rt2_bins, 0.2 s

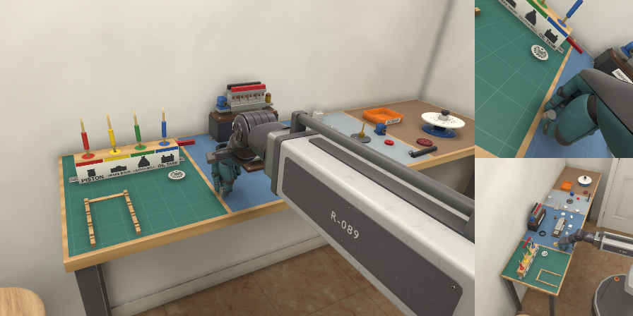R 631 175 19, -1 0 -100, 96 27 -1, 12, tips 15 33 122, 24 60 122, 6 60 123, -8 32 78, -19 32 70. Base. Camera -29 282 475, 86 -18 -48, -18 -98 4

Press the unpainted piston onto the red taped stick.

0 128 128 128 128 128 128 236 128 128 128 128 129 128 128 127 128 128 128 128 128 128 128 128 128 128
